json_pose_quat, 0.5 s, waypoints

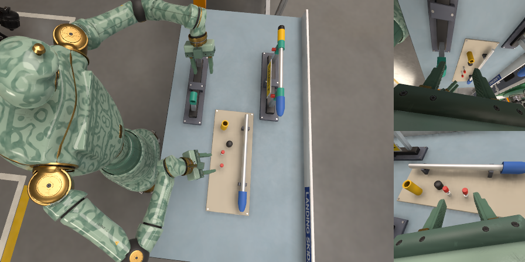R 532 -154 972, 75 14 -65, 19 -98 0, 57. L 516 213 1090, 14 -47 -87, 96 -14 23, 57. Base. Camera 470 -287 1933, 1 27 -96, 100 -4 0
{"right": {"position": [0.532, -0.154, 0.972], "rotation": [0.041, -0.904, -0.086, -0.418], "gripper": 0.057}, "left": {"position": [0.516, 0.213, 1.090], "rotation": [0.234, 0.749, 0.613, -0.097], "gripper": 0.057}, "base": [0.000, 0.000, 0.000]}

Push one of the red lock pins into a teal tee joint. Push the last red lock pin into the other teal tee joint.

{"right": {"position": [0.544, -0.169, 0.958], "rotation": [0.043, -0.904, -0.097, -0.415]}, "left": {"position": [0.539, 0.140, 1.083], "rotation": [0.147, 0.463, 0.838, -0.249]}}
